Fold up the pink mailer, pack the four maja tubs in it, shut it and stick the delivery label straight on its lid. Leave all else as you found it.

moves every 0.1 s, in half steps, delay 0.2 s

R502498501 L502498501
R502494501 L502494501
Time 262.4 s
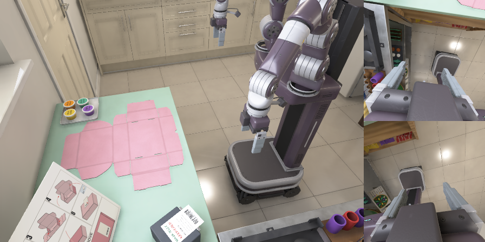C542 R538647570500600500485500599094e594547565 L550658398501600501484500599094e589561440

R501482503e500484500 L502482501e500484500
R501466503e498466499 L501466503e500466500
R502454501e500456500 L501452503e502456501
R502446501e506456500 L501444503e503454503
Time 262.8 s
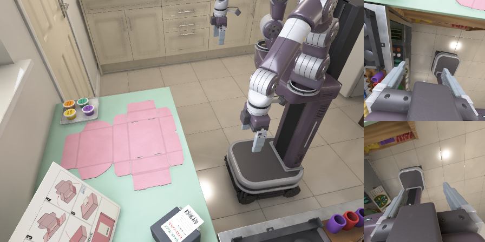C542 R538642570500600500485500599094e594544565 L550654398501600501484500599094e590557440

R502452501e504458499 L502450501e501456503
R502458501e500458500 L502456501e500458500
R502460501e498458499 L502460501e500460500
R501458503e500458500 L502458501e500458500
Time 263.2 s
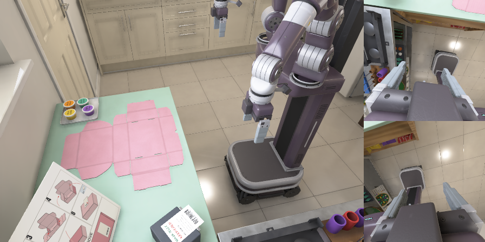C542 R538632569500600500485500599094e595534564 L550643398501600501484499599094e590547440

R501458503e500458500 L502458501e500458500
R501466503e496460501 L501466503e497462497
R502482501e491472501 L501480503e497474497
hold
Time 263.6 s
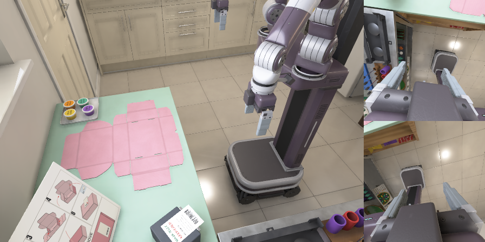C542 R538624570500600500485500599094e594525564 L550635398501600501484500599094e590539440

hold
hold
hold
hold
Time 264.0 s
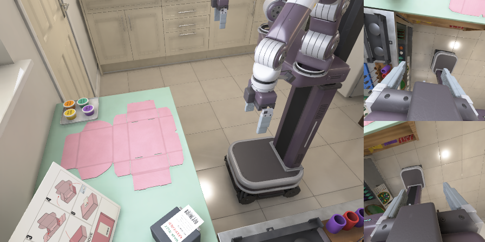C542 R538623569501600500485500599094e594524565 L550634398501600501484499599094e589538440

B504502500
B513505502
B524510503
B534515504
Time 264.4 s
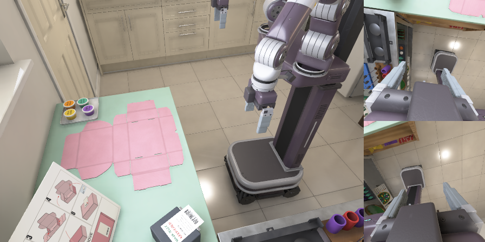C542 R536623568500600499485501599094e591524563 L549634397500600500483500599094e587538438

B543520506
B551523507
B556525507
B558526507
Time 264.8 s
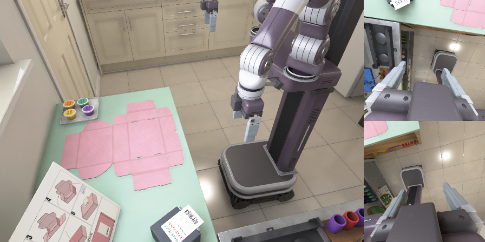C542 R519623556500600500483500599094e574524552 L535634385501600500482500598094e572538427

B558526507
B556525507
B552523507
B546520506
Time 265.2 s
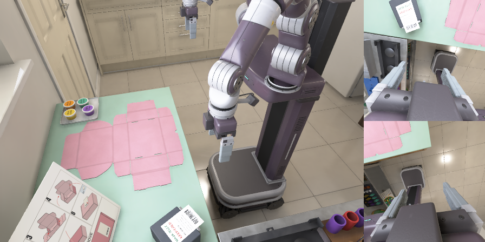C542 R492623536501600500481500598094e551524536 L512635366501600501480499598094e552538411

B537516505
B527512504
B516507502
hold
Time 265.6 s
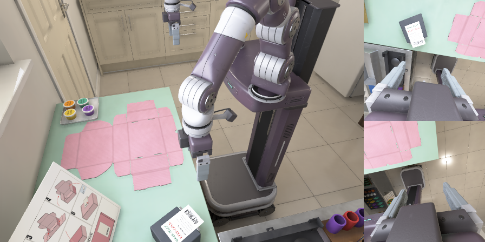C542 R479623526501600500479500598094e536524525 L501635356501600501478499598094e539537400

hold
hold
hold
hold
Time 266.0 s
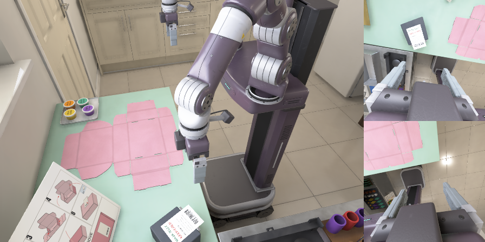C542 R479623526500600500479500598094e535524524 L501634356501600501478500598094e537537399

hold
hold
hold
R482520473498516499500 L504516544
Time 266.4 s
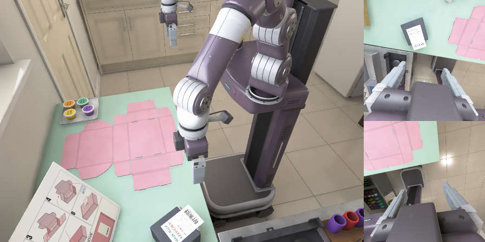C542 R478623525501600500479500598094e534524524 L500634355501600501478499598094e537538399

R459542440497532497491 L504536582500500500491
R451552428495536496500 L500544597
R449554427494536498485 L500544597500500500483
R451554428494538498500 L503544596
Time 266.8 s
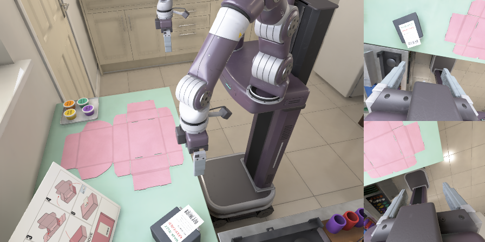C542 R471631515503600498498502600085e522527521 L501641369501600500478500598085e537536405

R453552427494538500491 L505544597501500503491
R455554428496538501500 L505546597
R455556428494536498492 L505546597502500501492
R453556427494536498500 L503548596
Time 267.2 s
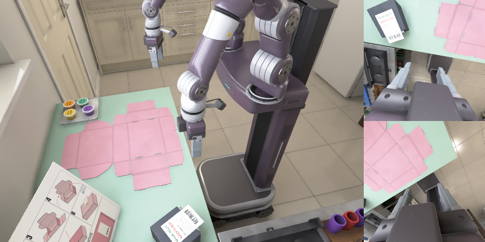C542 R460643500503600495526503597068e506535514 L501651390501600500478501598068e534536412

R455556428494538500491 L503548596502500501491
R457558428494538500500 L503550596
R458560431494538500492 L504552594501500503492
R457562428494538498500 L504554594
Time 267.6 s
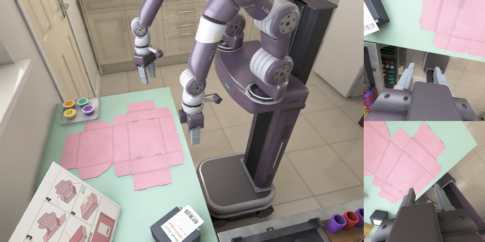C542 R449657482504600491554505584043e493546505 L501664412501600499478501598043e527540419

R458564431494536498491 L502554594504500501491
R462566432494538500500 L500556593
R464568433496538501492 L503558590502500501492
R465570435496538501500 L502560587501500503500
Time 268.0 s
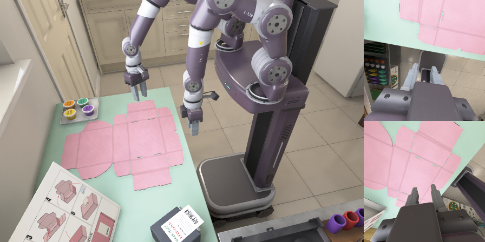C542 R441670469504599488573506568034e483561496 L502674429501600499478501598034e517549430

R469574436494538500491 L500564587501500503491
R475578438494538498500 L499570584
R480582442494538498492 L496572579501500503492
R486586449494538500500 L494578568
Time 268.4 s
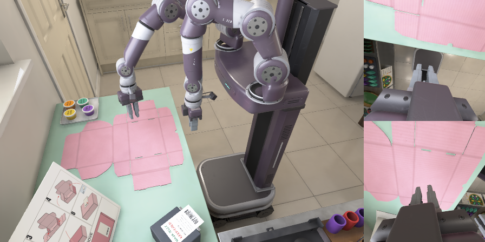C542 R434689454502599485591505542008e477580487 L502691449501600499478501597008e508562447

R492582457496534501500e496554486 L495578551e545588522
R498554474497522501500 L498550529
L501514509
hold
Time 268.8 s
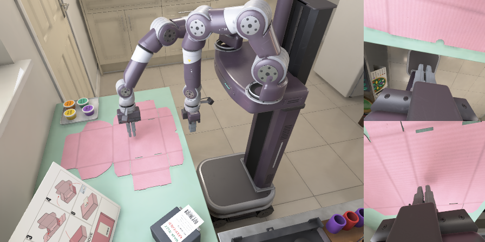C542 R432703447499599483597505522008e476596482 L502705458500600500478500597008e512578454

R501500503497500501492 L499498504500500500492
hold
R500498500
hold
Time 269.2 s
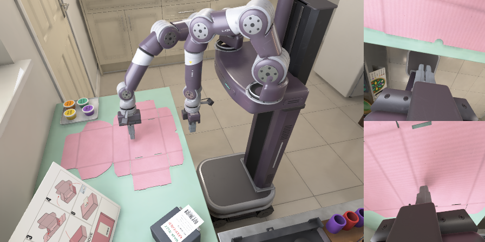C542 R432703447499598482597505522000e476596482 L501705458500600500478500597000e512578454

hold
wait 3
R502496501 L502498501
hold
hold
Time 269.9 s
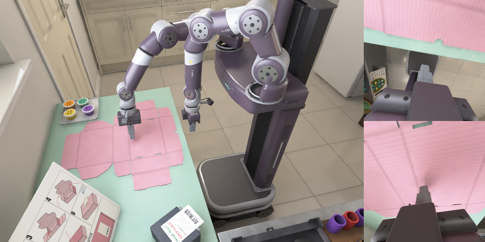C542 R432703447499598482597506522000e476596482 L501705458500600500478500597000e512578454

hold
R503510499
R503520497 L500500500
R503524497501500498500
R501520498 L498498499
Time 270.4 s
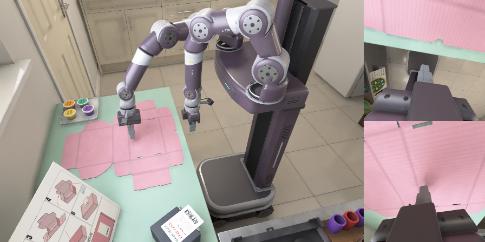C542 R432704447499598482597506522000e476599482 L501705458500600500478500597000e512578454

R508512501
R516504503500500500500 L501498498
R521504505501500498500 L501500498
R521504505
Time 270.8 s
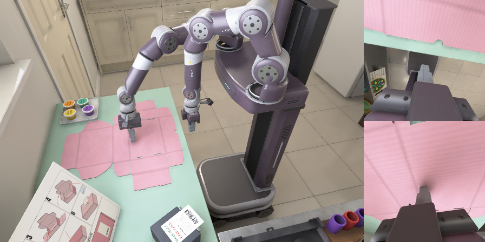C542 R433707446499598482597505522000e476601482 L501705458500600500478500597000e512578454

R521504505501500496500 L500498500
R523504506
R523504506 L498498499
R523504506501500496500
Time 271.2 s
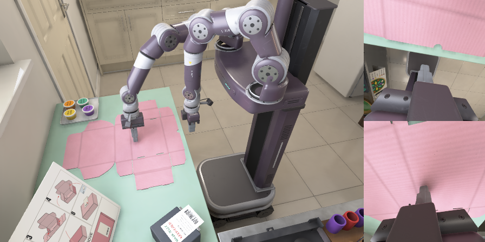C542 R436707447500598483597504522000e476598481 L501705458500600500478500597000e512578454

R524504504 L501498498
R524506504499500496500 L501498498
R521506505499500496500
R523506506 L500500500
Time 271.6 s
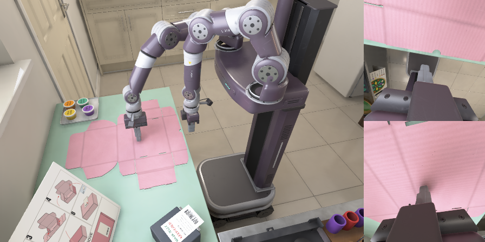C542 R440707448501599483597503522000e477596481 L500705457500600500478500597000e512578453

R523506506501500496500 L498500499
R523506506
R518506504501500496500
hold
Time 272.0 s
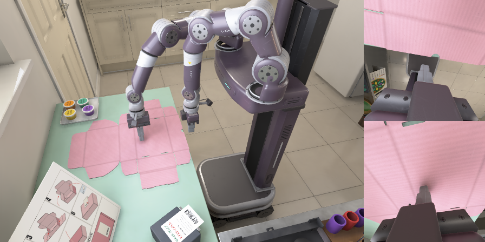C542 R443707449503599483597501522000e477594481 L500705457500600500478500597000e511578453

hold
R511506504 L503498499
R518506504 L503496497
R520506505 L501496496
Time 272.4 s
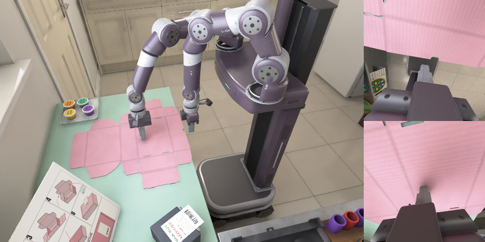C542 R444707449503599483597501522000e478594480 L500705457500600500478500597000e512578453

R520506505
L503498499
hold
hold
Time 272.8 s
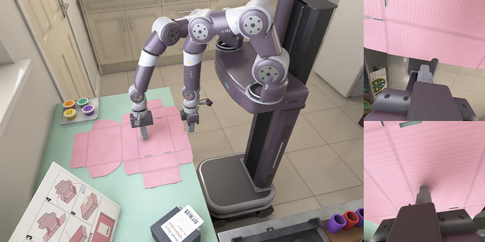C542 R446707449503599483597500522000e478592480 L500704457500600500478500597000e512578452

hold
R508510503 L500516500
R508514503 L500534500
L500540500
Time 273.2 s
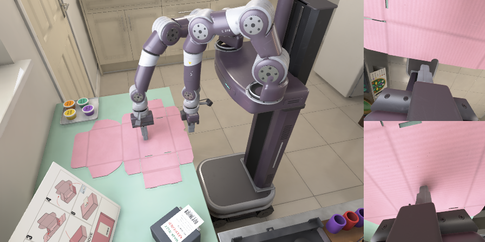C542 R446707449503599483597501522000e478592480 L500706457500600500478500597000e511579453

R508516503 L500536500
L500522500
hold
hold
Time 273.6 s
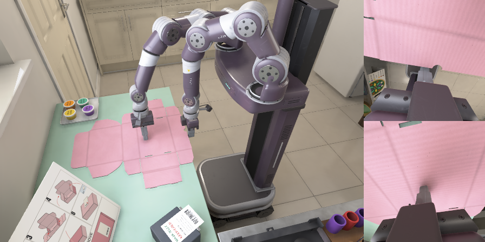C542 R446707449503599483597501522000e478593480 L500713456500600500478500597000e509587453

hold
R508520503 L494498500
R508524503 L490498499
L490500499
R509524503 L491500497
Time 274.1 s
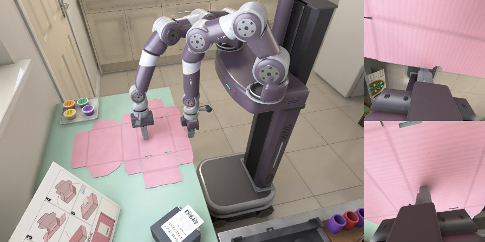C542 R446707449503599483597501522000e478593480 L499713456500600500478500597000e509587453

R511524504 L491498497
L486498497
R513524505
hold
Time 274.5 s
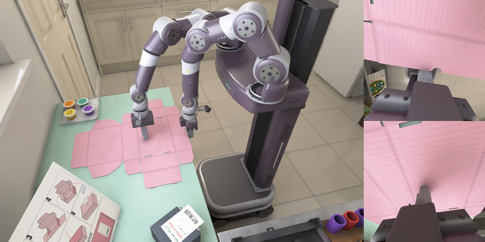C542 R446707449502599483597502522000e478593480 L499713456501600500478500598000e509587452

L485488499
L485476499
L484468499
L482468498
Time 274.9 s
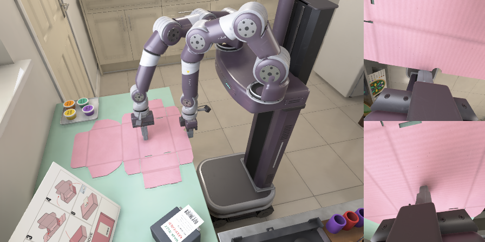C542 R446707449502599483597502522000e478593480 L499712456501600500478500598000e509585452

L478466497
L476464496
L472462495
L468462493
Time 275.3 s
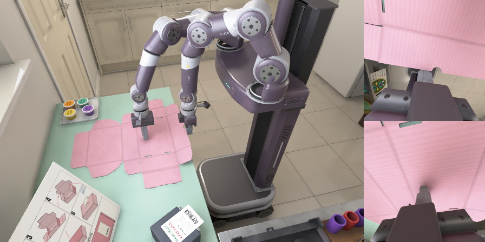C542 R446707449502599483597502522000e478593480 L496704455501600500478500598000e510579451

L466466495501500504500
L466468495502500507500
L464472494502500507500
L463476491502500507500
